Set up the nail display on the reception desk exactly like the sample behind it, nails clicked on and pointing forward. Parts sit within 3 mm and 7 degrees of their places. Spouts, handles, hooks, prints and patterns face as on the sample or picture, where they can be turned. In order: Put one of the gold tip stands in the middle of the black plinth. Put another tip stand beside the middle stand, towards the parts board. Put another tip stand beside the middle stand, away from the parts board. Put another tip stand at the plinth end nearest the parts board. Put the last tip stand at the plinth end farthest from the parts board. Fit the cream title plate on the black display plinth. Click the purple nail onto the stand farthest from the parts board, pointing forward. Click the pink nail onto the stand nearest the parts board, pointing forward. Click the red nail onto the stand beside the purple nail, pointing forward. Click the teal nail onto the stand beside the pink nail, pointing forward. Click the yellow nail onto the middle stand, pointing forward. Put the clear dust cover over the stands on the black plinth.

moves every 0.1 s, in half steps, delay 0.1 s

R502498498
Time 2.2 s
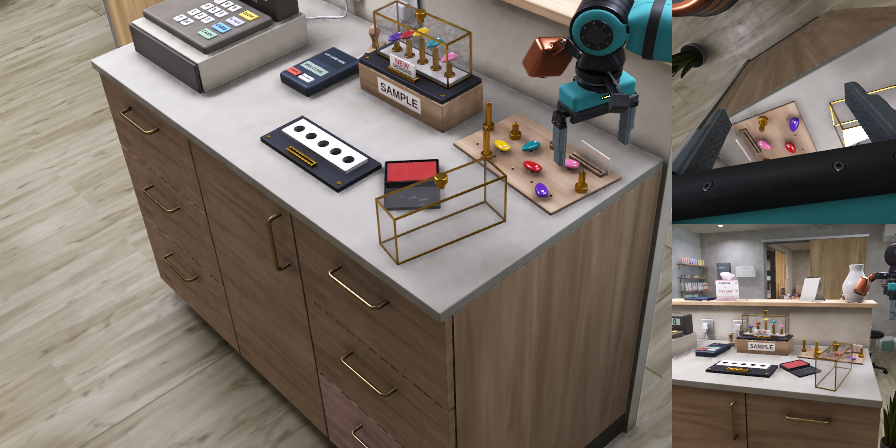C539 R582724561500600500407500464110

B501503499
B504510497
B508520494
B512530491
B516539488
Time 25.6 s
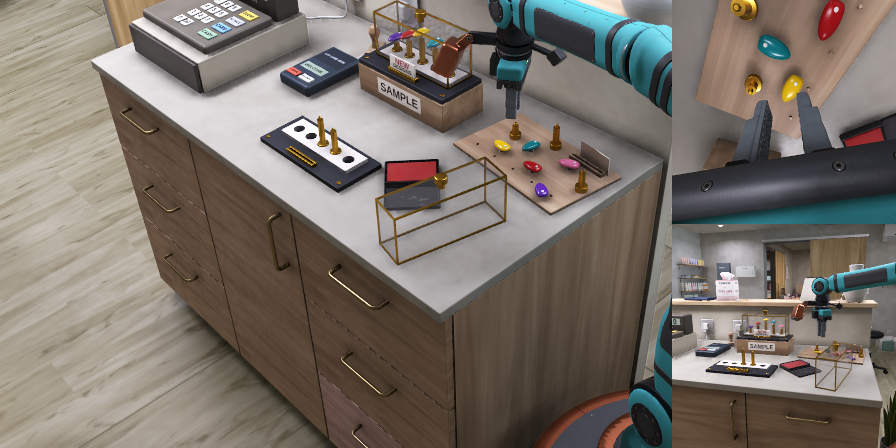C539 R565753639499600500467499405026

R613512490
R582520493
R547520495
R521514497
R509504497
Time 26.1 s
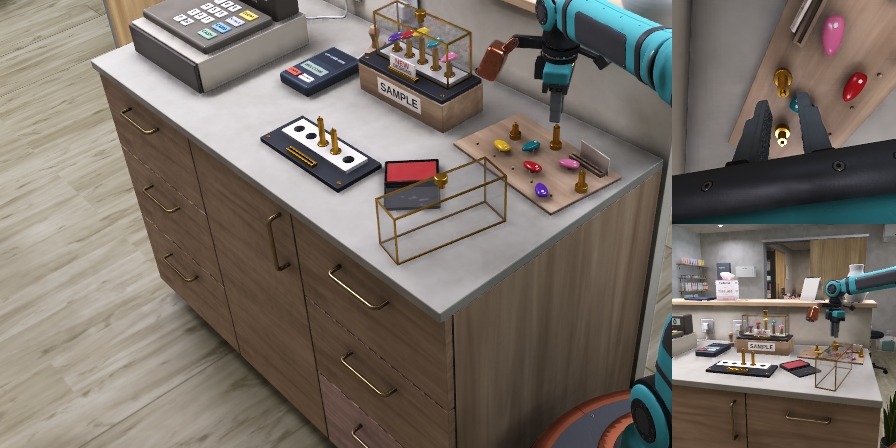C539 R584757638499600500468499405026

hold
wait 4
R498498498
hold
hold
hold
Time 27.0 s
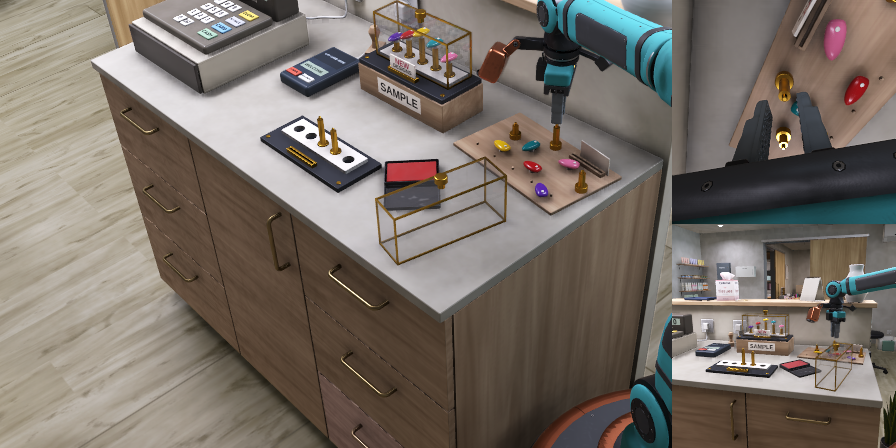C539 R585757638500600500467500405026

R500510498
R500524498
R500540498
R500548498
R500542498
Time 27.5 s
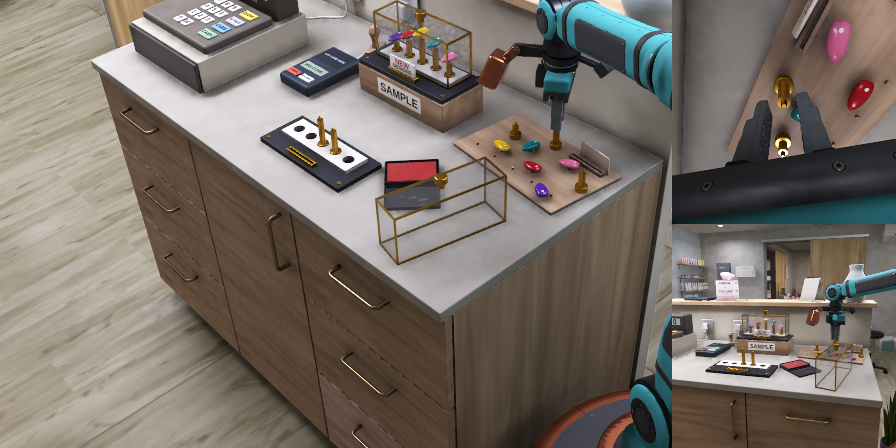C539 R584762638500600500467500405026

R500532498
R500516500
hold
hold
R500498498502500500474
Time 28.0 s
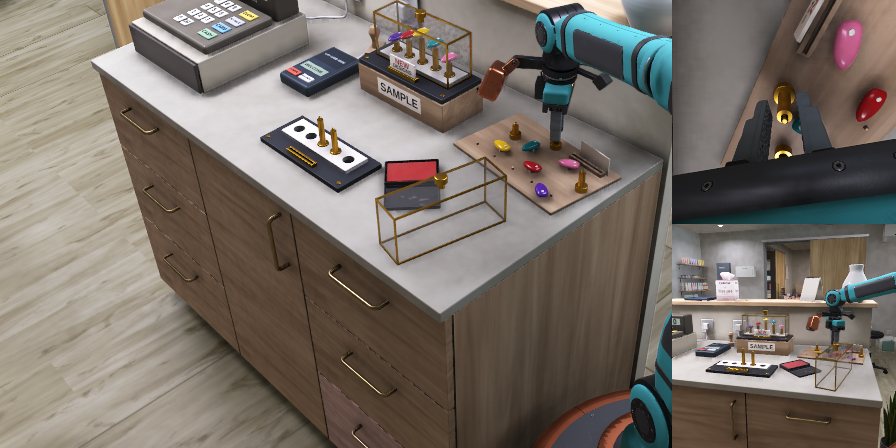C539 R584767638500600500468500405026

hold
hold
R500498498
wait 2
R500480498
R500460498
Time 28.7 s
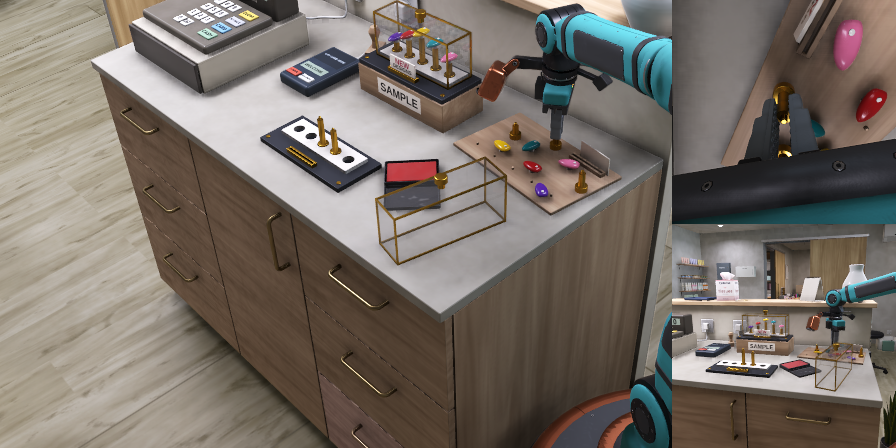C539 R584767638500600500468500405011

R498424498
R494398499
R473384504
R448390510
R414420517
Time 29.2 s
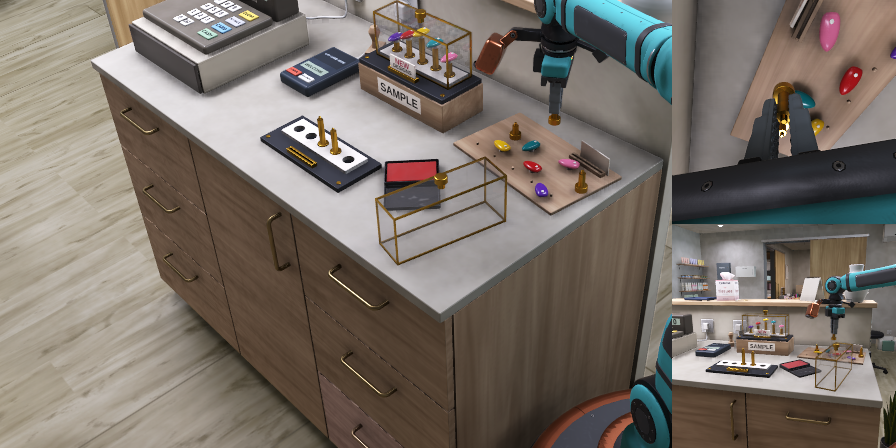C539 R582750638500600501467501405011

R389452521
R373478524498500500500
R366492525
R366498525
R367498523
